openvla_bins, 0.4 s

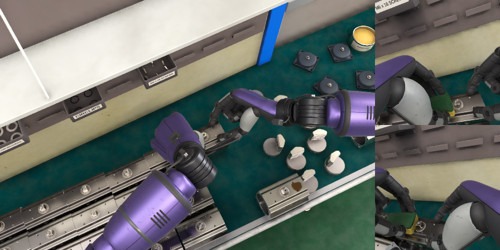R 109 13 1318, -62 59 52, -43 -81 40, 19, tips 28 50 217, 27 115 219, 11 77 116, -18 73 103, -38 71 94. L 12 47 1281, 23 20 95, 65 69 -31, 44, tips 25 -43 218, 42 -113 220, 11 -114 220, -17 -71 113, -37 -69 102. Camera 1322, -3 -42 -91

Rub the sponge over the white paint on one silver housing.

128 128 128 128 128 128 26 128 128 128 128 128 128 128 128 128 128 128 128 128 128 128 116 128 97 128 128 128 45 128 128 128 128 128 128 128 128 128 128 128 128 128 128 128
